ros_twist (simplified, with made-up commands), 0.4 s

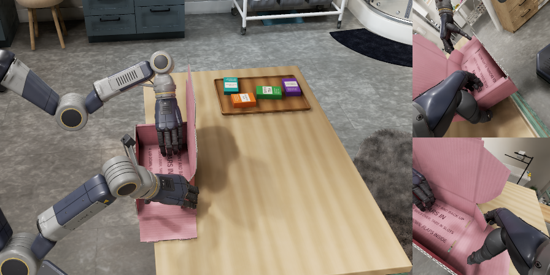R 564 -156 909, -4 42 -91, 99 11 0, 94, tips 15 -8 124, 21 102 125, 4 101 125, -12 102 122, -28 101 104. L 572 99 879, 5 3 -100, 3 100 3, 64, tips 16 -7 124, 21 -86 126, 4 -87 125, -12 -87 121, -27 -86 110. Base. Camera 524 -1054 1783, 12 79 -61, 99 -14 1

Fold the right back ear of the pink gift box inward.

right_twist: {linear: {x: -0.023, y: 0.068, z: 0.000}, angular: {x: 0.01, y: 0.00, z: 0.07}}
right_gripper: {position: 0.094}
right_thumb: {thumb_x: 0.000, thumb_y: 0.000, thumb_z: 0.000}
right_index: {index_x: -0.001, index_y: -0.004, index_z: 0.001}
right_middle: {middle_x: 0.000, middle_y: 0.000, middle_z: 0.000}
right_ring: {ring_x: 0.000, ring_y: 0.000, ring_z: 0.000}
right_little: {little_x: 0.000, little_y: 0.000, little_z: 0.000}
left_twist: {linear: {x: 0.000, y: 0.000, z: 0.000}, angular: {x: 0.00, y: 0.00, z: 0.00}}
left_gripper: {position: 0.068}
left_thumb: {thumb_x: 0.000, thumb_y: 0.000, thumb_z: 0.000}
left_index: {index_x: 0.001, index_y: -0.002, index_z: -0.003}
left_middle: {middle_x: 0.000, middle_y: 0.000, middle_z: 0.000}
left_ring: {ring_x: 0.000, ring_y: 0.000, ring_z: 0.000}
left_little: {little_x: 0.000, little_y: 0.000, little_z: 0.000}
cmd_vel: {linear: {x: 0.000, y: 0.000}, angular: {z: 0.000}}
